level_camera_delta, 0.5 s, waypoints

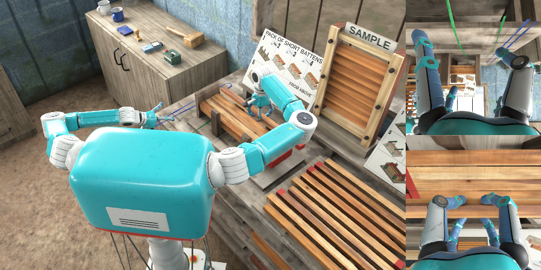R 184 1091 1186, 0 100 -1, 13 1 99, 41, tips 0 -27 122, 27 0 123, 0 27 122, -27 0 122. L -252 1160 1240, 61 64 47, -79 54 29, 100, tips 0 57 123, 90 0 114, 0 -57 123, -90 0 114. Base. Camera 2093, -4 71 70, 100 6 0

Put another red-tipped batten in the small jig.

R469537543501500500486t500511496i484500493m501483493r515500495 L500499499501500500499t500500500i504500496m500500500r496500497 B500500500
